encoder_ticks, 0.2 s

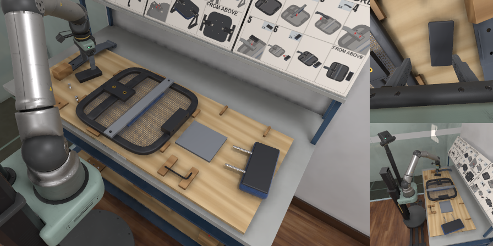R joints -49 39 -16 88 12 55 46, 498 352 851, 0 -1 -100, 30 95 -1, 74. Torso joints 431. Base. Camera -154 -545 1628, 58 34 -74, 55 -83 5
1494,2495,1863,3048,2187,2673,2574,74,431,0,0,2048

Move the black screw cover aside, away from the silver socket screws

1478,2516,1864,3009,2191,2685,2611,74,431,0,0,2048
